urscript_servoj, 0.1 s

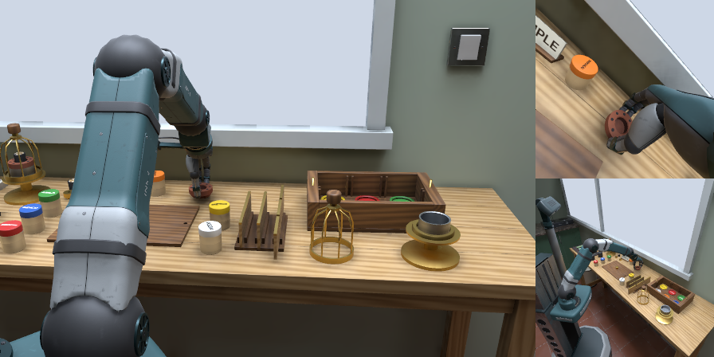R joints -49 34 87 21 0, 478 510 33, 0 0 -100, 65 76 0, 50, tips 15 13 124, 24 78 126, 6 79 125. Torso joints 492. Camera -57 -495 516, 55 74 -38, 80 -60 -1
servoj([-0.8608, 0.6006, 1.5200, 0.3720, -0.0019])
rq_move(122)
set_thumb([0.015, 0.013, 0.124])
set_index([0.024, 0.078, 0.126])
set_middle([0.006, 0.079, 0.125])
set_torso([0.492])

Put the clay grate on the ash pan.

servoj([-0.8134, 0.5178, 1.5655, 0.4098, -0.0050])
rq_move(162)
set_thumb([0.016, 0.034, 0.121])
set_index([0.023, 0.067, 0.124])
set_middle([0.006, 0.068, 0.123])
